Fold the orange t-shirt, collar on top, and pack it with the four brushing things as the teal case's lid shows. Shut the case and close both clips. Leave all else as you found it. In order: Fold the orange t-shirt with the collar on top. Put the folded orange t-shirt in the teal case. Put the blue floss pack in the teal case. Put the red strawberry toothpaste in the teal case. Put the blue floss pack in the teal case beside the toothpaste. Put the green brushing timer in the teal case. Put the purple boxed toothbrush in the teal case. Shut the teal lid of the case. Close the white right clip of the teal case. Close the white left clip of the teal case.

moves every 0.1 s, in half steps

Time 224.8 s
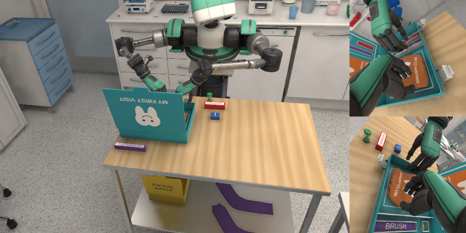C538 R470709554500600500587500451024t515527625i521566625m504566625r487567622l472568609e420674641 L503709544500600500600500501024t514472624i521434625m504433625r487433622l472431609e607667563

L531496499500504500500
L549494497500506500500t500508500i500492500m500492500r500492500l500492500
L561494497500508500500t500503500i500498500m500498500r500498500l500498500
L573496497500510500500t500507500i500494500m500494500r500494500l500494500
L579500500500510500500t500502500i500498500m500499500r500499500l500498500e566504518
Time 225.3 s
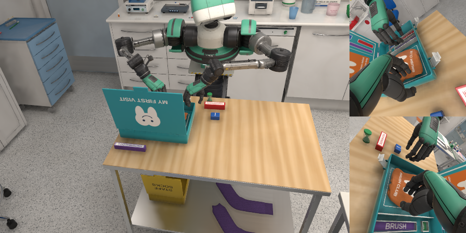C538 R470709554500600500587500451024t515527625i521566625m504566625r487567622l472568609e420674641 L517708544500600500600500495038t515480624i521427625m504426625r487426622l472424609e618669565

L585504501502510500500t500507500i500493500m500493500r500493500l500492500e569504523
L587510501502512500500t500502500i500498500m500498500r500498500l500498500
L585516503502512498500t500507500i500494500m500494500r500493500l500494500
L574524503500512498500t500502500i500498500m500499500r500499500l500499500
L552534502500508498500t500507500i500493500m500493500r500493500l501495500
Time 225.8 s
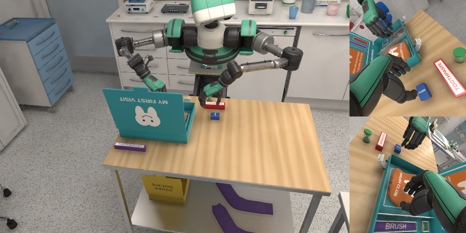C538 R470709555500600500587500451024t515527625i521566625m504566625r487567622l472568609e420674641 L537712544500600499599500485050t515486624i521420625m504421626r487420622l472418610e634671572

L534542501502506500500t500508500i500492500m500492500r500492500l501495500
L518544499r500493500
L510540500
L504524501l500497499
L502510500
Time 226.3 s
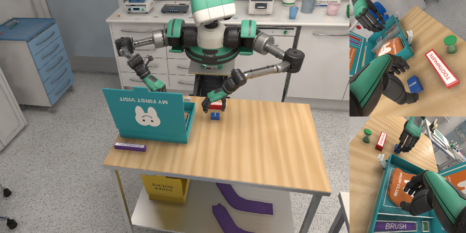C538 R470709554500600500587500451024t515527625i521566625m504566625r487567622l472568609e420674641 L540721544499600500599501483066t515494624i521413625m504413625r487413622l473411609e638676574

hold
L500500500
hold
L500502500t500499500i500501500m500501500l500501500
L501508496
L503514494t500496500i500502500r500501500l500502501e500498500
L503522494500498500500t501489500i500505500m500503500
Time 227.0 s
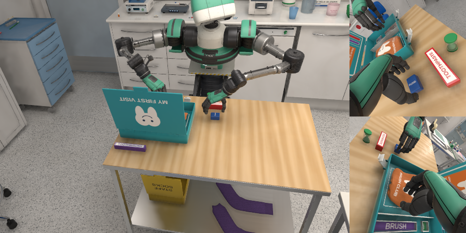C538 R470709554500600500587500451024t515527625i521566625m504566625r487567622l472568609e420674641 L541722543500600500599500483064t515493624i521414625m504413626r487413622l473411609e638676574

L503524494t500499500i500501500m500501500r500503500l500503500
L502528498t500493500i500505500m500504500r500503500l500503500
L500526500t500502500i500501500r500503500l500503500
L500520502r500502500
L500512500l500501500
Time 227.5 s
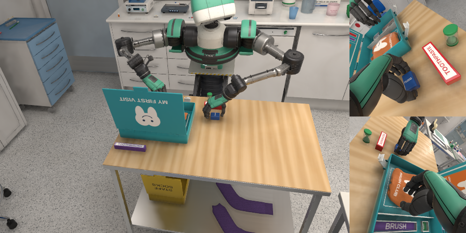C538 R470709554500600500587500451024t515527625i521566625m504566625r487567622l472568609e420674641 L541729543500600500599500484054t515487624i521418625m504418626r487416622l473415610e638678574

hold
L500502500
hold
hold
Lt500495500i500506500m500506500r500506500l500505500
Lt500489500i500511500m500511500r500511500l500510500
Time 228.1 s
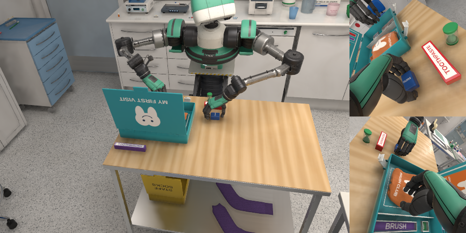C538 R470709554500600500587500451024t515527625i521566625m504566625r487567622l472568609e420674641 L541729542500600500599500484051t515487624i521421625m504421626r487420622l473418609e638678574

Lt500496500i500502500m500501500r500506500l500506500
Li500501500m500501500r500501500l500499500
Lt500497499i500502499m500502499r500504500l500502500
Lt501489498i500508499m500506499r500504500l500504500
Lt501483497i500510499m500506499r500506500l500507500
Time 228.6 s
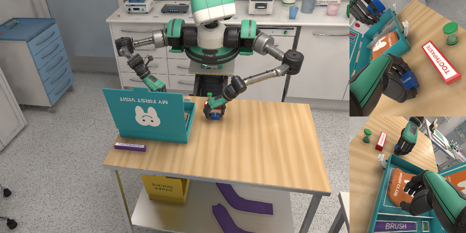C538 R470709554500600500587500451024t515527625i521566625m504566625r487567622l472568609e420674641 L541729542500600500599500484042t515482624i521425625m504425625r487428622l473425609e638678574

Lt501483497
Li499510499m501506499r500503500l500503500
Lm501507498
hold
Lt501484497i500510498
hold
